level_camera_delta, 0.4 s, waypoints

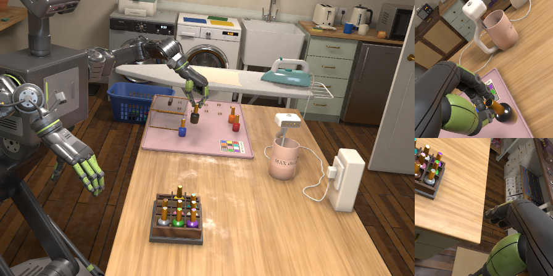R -250 568 932, 1 100 0, 97 -1 -24, 96, tips 15 -12 123, 21 106 124, 4 106 125, -13 107 122, -28 104 102. L 21 574 1566, 7 100 -1, -100 7 1, 3, tips 15 -38 124, 24 -60 126, 6 -52 123, -10 -43 56, -22 -42 51. Base. Camera 1626, 4 41 91, 99 -11 0

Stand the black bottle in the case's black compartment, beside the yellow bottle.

R500500500501500500500t500500500 L503500398500512500497t503494498i498509497m500500500r500501501l501501501 B500500500
